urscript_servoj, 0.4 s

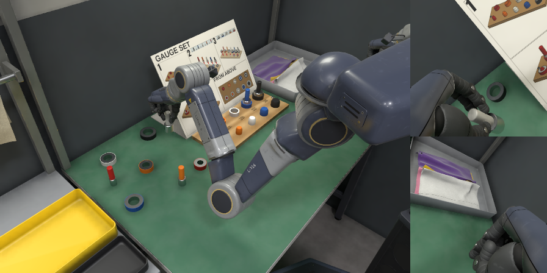R joints -11 37 40 122 -4 -113 -31, 450 -298 1032, 9 0 -100, 100 -4 9, 0, tips 21 44 80, 17 48 124, 6 43 74, -10 40 66, -22 39 60. L joints 60 36 -37 106 19 -92 10, 484 419 988, 7 3 -100, -92 -39 -7, 9, tips 15 -34 124, 24 -57 125, 6 -58 125, -10 -43 56, -22 -42 51. Torso joints 604. Base. Camera -311 602 1602, 71 -27 -65, -36 -93 0
servoj([-0.1962, 0.6444, 0.6967, 2.1319, -0.0728, -1.9697, -0.5433]) # right
rq_move(255) # right
set_thumb([0.021, 0.044, 0.080]) # right
set_index([0.017, 0.048, 0.124]) # right
set_middle([0.006, 0.043, 0.074]) # right
set_ring([-0.010, 0.040, 0.066]) # right
set_little([-0.022, 0.039, 0.060]) # right
servoj([1.0552, 0.6250, -0.6442, 1.8539, 0.3309, -1.6058, 0.1784]) # left
rq_move(232) # left
set_thumb([0.015, -0.034, 0.124]) # left
set_index([0.024, -0.057, 0.125]) # left
set_middle([0.006, -0.058, 0.125]) # left
set_ring([-0.010, -0.043, 0.056]) # left
set_little([-0.022, -0.042, 0.051]) # left
set_torso([0.604])
set_base([0.000, 0.000, 0.0000])

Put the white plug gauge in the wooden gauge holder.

servoj([-0.1952, 0.6469, 0.6956, 2.1315, -0.0740, -1.9718, -0.5437]) # right
set_thumb([0.021, 0.044, 0.081]) # right
set_index([0.017, 0.047, 0.124]) # right
set_little([-0.023, 0.039, 0.060]) # right
servoj([0.9326, 0.5938, -0.7268, 1.9351, 0.2856, -1.6421, 0.2741]) # left
rq_move(255) # left
set_thumb([0.015, -0.047, 0.120]) # left
set_index([0.023, -0.053, 0.123]) # left
set_middle([0.006, -0.050, 0.121]) # left
set_ring([-0.011, -0.042, 0.056]) # left
set_little([-0.021, -0.041, 0.052]) # left
set_base([0.000, 0.000, -0.0001])
